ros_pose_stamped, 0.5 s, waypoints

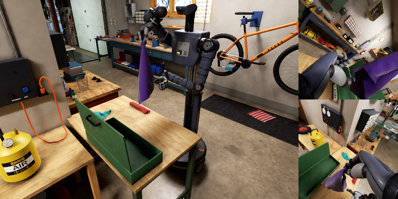R 581 23 707, 31 16 -94, 32 -94 -5, 0, tips 16 42 125, 23 52 126, 4 49 125, -13 47 122, -28 49 109. L 482 53 399, 100 3 -5, 4 -100 5, 48, tips 15 -16 125, 21 -78 125, 4 -78 125, -13 -79 122, -28 -80 109. Base. Camera 1371 953 926, -59 -66 -46, -74 68 -2
right_pose: {position: {x: 0.5813, y: 0.0229, z: 0.7072}, orientation: {x: -0.972, y: -0.158, z: -0.166, w: 0.053}}
right_gripper: {position: 0.0000}
right_thumb: {thumb_x: 0.0162, thumb_y: 0.0425, thumb_z: 0.1249}
right_index: {index_x: 0.0226, index_y: 0.0518, index_z: 0.1262}
right_middle: {middle_x: 0.0039, middle_y: 0.0494, middle_z: 0.1252}
right_ring: {ring_x: -0.0128, ring_y: 0.0473, ring_z: 0.1219}
right_little: {little_x: -0.0277, little_y: 0.0487, little_z: 0.1093}
left_pose: {position: {x: 0.4819, y: 0.0528, z: 0.3989}, orientation: {x: 0.723, y: 0.030, z: 0.690, w: 0.005}}
left_gripper: {position: 0.0478}
left_thumb: {thumb_x: 0.0151, thumb_y: -0.0156, thumb_z: 0.1246}
left_index: {index_x: 0.0211, index_y: -0.0783, index_z: 0.1254}
left_middle: {middle_x: 0.0037, middle_y: -0.0785, middle_z: 0.1255}
left_ring: {ring_x: -0.0128, ring_y: -0.0788, ring_z: 0.1215}
left_little: {little_x: -0.0276, little_y: -0.0803, little_z: 0.1095}
base: {forward: 0.0000, left: 0.0000, turn_left: 0.000}

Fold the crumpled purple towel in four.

right_pose: {position: {x: 0.5807, y: 0.0227, z: 0.7078}, orientation: {x: -0.972, y: -0.157, z: -0.167, w: 0.054}}
right_thumb: {thumb_x: 0.0190, thumb_y: 0.0749, thumb_z: 0.1081}
right_index: {index_x: 0.0190, index_y: 0.0322, index_z: 0.1173}
right_middle: {middle_x: 0.0049, middle_y: 0.0414, middle_z: 0.1210}
right_ring: {ring_x: -0.0128, ring_y: 0.0481, ring_z: 0.1219}
right_little: {little_x: -0.0277, little_y: 0.0494, little_z: 0.1093}
left_pose: {position: {x: 0.5241, y: 0.0524, z: 0.4018}, orientation: {x: 0.723, y: 0.033, z: 0.690, w: 0.003}}
left_gripper: {position: 0.0476}
left_thumb: {thumb_x: 0.0150, thumb_y: -0.0158, thumb_z: 0.1246}
left_index: {index_x: 0.0212, index_y: -0.0786, index_z: 0.1253}
left_middle: {middle_x: 0.0037, middle_y: -0.0784, middle_z: 0.1255}
left_ring: {ring_x: -0.0128, ring_y: -0.0786, ring_z: 0.1215}
left_little: {little_x: -0.0276, little_y: -0.0809, little_z: 0.1095}
